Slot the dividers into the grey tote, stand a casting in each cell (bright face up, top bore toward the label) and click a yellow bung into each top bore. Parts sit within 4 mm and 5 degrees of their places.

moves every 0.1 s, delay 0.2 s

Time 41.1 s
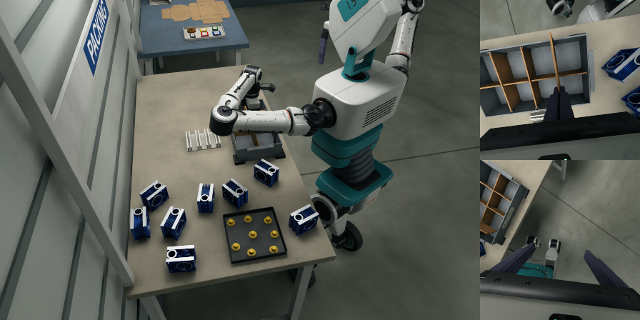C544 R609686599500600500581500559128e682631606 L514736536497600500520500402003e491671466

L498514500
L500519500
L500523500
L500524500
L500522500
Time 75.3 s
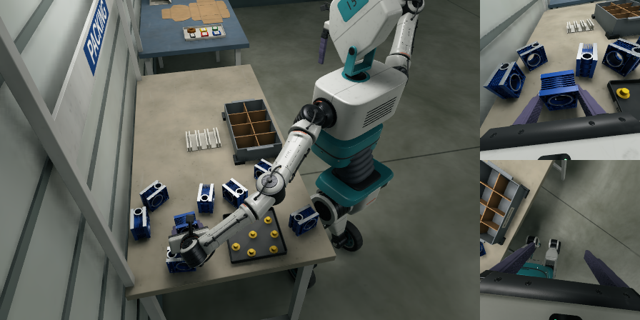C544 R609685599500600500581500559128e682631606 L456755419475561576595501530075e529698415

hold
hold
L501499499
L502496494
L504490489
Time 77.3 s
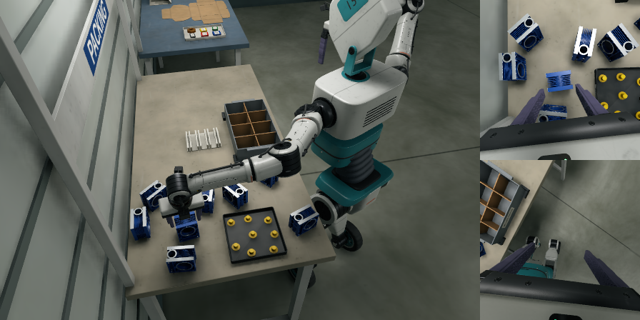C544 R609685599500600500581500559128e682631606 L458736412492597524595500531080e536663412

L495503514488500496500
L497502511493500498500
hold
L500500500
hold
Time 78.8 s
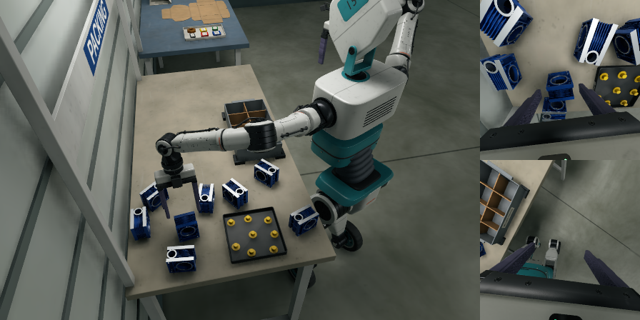C544 R609686599500600500581500559128e682631606 L455740422510595471595500531097e519655427

L498503505484500494500
L499504505484501495500
L499505504485501495500
L500510500488500496500
L501515497492500497500
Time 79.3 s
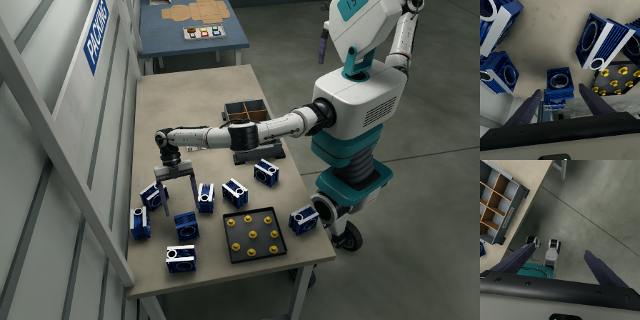C544 R609685599500600500581500559128e682631606 L454742425519578441595500530097e505667436

L501511497495500498500
hold
hold
hold
L502507492
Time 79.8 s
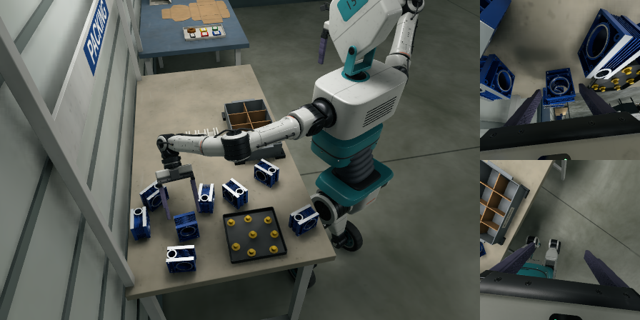C544 R609685599500600500581500559128e682631606 L454746425522570432595500531097e502674438

L505514484
L506517483
L505515486
L503510490
L502506495501500500460
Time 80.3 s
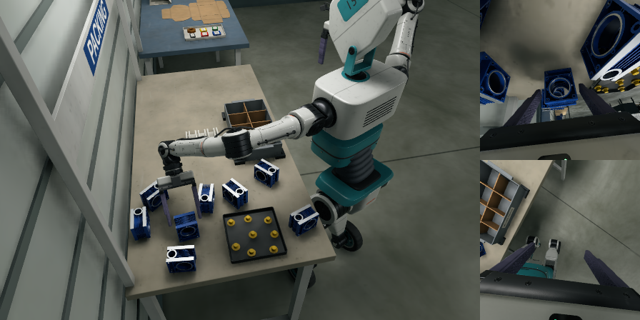C544 R609685599500600500581500559128e682631606 L456751419522570432595500531097e503672437

L501503498501500500460
L500501499500500501460
L500500500
hold
L500500500500500500460
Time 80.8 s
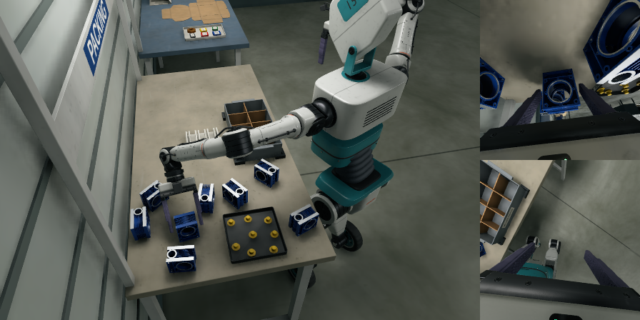C544 R609686599500600500581500559128e682631606 L456755416521571433595500531091e503671437

L500500500500500500490
L500500500500500500490
L500499500500500499490
L500494500
L500488500501500500500
L500483500506500503500
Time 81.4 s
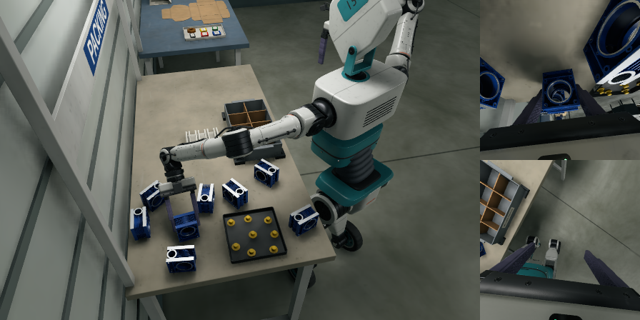C544 R609685599500600500581500559128e682631606 L457754416522571433595500531075e503671437

L500483500512500504500
L500489500517500506500
L501498500521500508500
L501503500523500508500
L500504500524500508500
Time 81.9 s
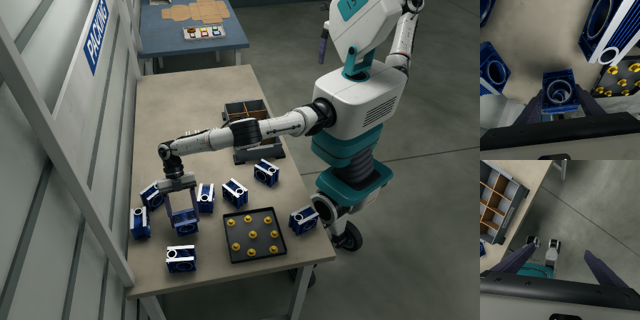C544 R609686599500600500581500559128e682631606 L457748416514587453595500530075e512656432

L499504500524500508500
L500504500523500508500
L500505500523500508500
L500505501523500508500
L499505501523500508500
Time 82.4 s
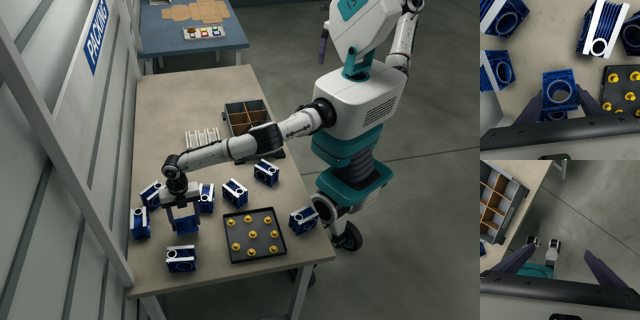C544 R609685599500600500581500559128e682631606 L457751416502600493595500530075e524654423

L500505501523500508500
L500504500523500508500
L500504500522500508500e509538487
L499505501522500507500e507548491
Re499500500 L499505501522500507500e500551497
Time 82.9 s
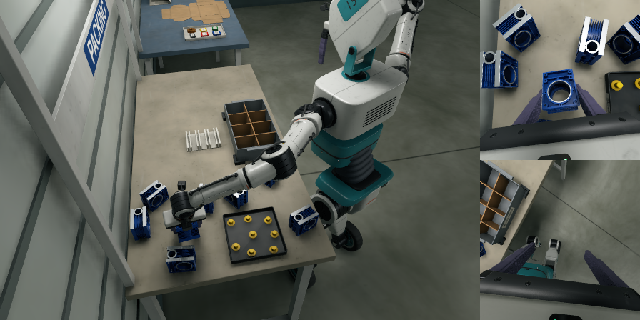C544 R609686599500600500581500559128e682631607 L456754416488592538595500530075e533668413

L499508502519500506500e495544503
L500510503514500505500e491536505
L500508503508500503500e494523505
L499506502503500501522e497511504
hold
